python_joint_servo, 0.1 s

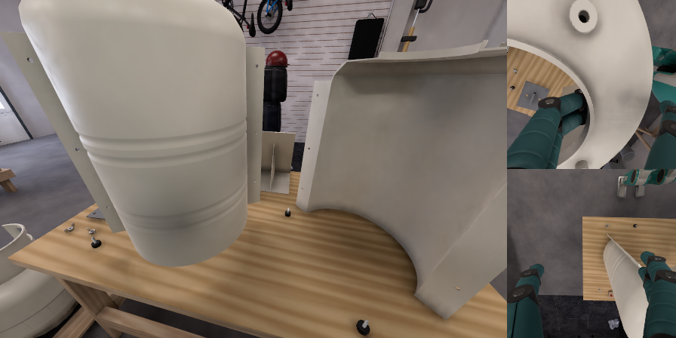R joints -11 143 3 87 -37 76 88, 388 -469 1140, 0 0 -100, 0 100 0, 126, tips 0 -75 146, 12 74 147, -12 74 147. L joints 112 56 -86 65 -59 105 -118, 506 217 1156, -19 -9 -98, -88 -43 21, 69, tips 0 96 133, 12 10 130, -12 10 130. Torso joints 487. Base. Head 8 28. Camera 199 13 1071, 87 12 -47, 14 -99 0
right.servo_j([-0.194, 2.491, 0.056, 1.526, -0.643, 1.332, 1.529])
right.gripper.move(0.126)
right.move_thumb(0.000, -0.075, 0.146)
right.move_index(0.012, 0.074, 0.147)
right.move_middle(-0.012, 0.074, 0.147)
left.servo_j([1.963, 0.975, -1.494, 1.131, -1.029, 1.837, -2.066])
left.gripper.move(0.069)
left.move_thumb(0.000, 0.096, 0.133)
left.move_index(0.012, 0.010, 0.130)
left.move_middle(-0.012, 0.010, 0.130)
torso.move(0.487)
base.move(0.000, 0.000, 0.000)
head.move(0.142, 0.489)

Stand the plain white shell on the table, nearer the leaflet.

right.servo_j([-0.199, 2.491, 0.057, 1.526, -0.643, 1.331, 1.528])
left.servo_j([1.967, 0.970, -1.501, 1.122, -1.013, 1.816, -1.945])
left.gripper.move(0.053)
left.move_index(0.012, 0.014, 0.126)
left.move_middle(-0.012, 0.015, 0.125)
head.move(0.145, 0.488)
